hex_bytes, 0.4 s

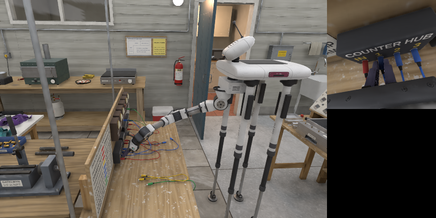R -262 819 1177, -64 76 -5, -5 2 100, 13. Base. Camera 889, 0 37 93, 100 -1 0

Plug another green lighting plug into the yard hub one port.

7C578A5FF80A7FF7F5B65800800800
